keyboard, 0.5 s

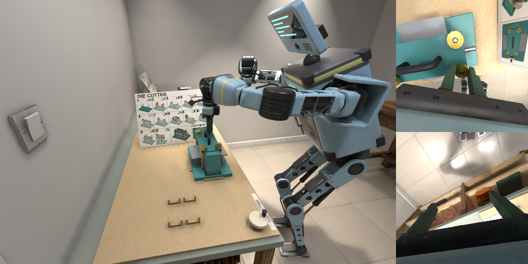R 294 318 1172, 0 100 0, -12 0 -99, 110. L 45 376 811, -1 100 0, 25 0 97, 25. Base. Camera 1359, -1 43 90, 100 3 0

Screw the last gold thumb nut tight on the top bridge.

L> d1 q23 z10
